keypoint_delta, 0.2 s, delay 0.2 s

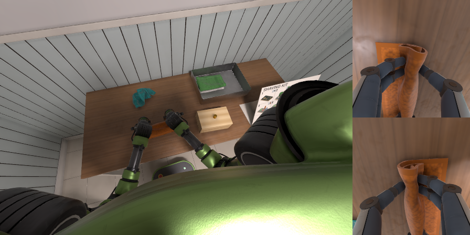R -41 838 366, -4 99 11, 32 12 -94, 20, tips 0 -19 146, 12 18 147, -12 18 146. L -201 838 311, -4 99 11, -32 -11 94, 21, tips 0 19 146, 12 -19 147, -12 -19 147. Base. Camera 875, 0 90 43, 100 0 0

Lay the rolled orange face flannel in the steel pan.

R516505452481473556477491569t500499500i500500500m500499500 L515505452483474556479493569t500500500i500500500m500499500 B500500500
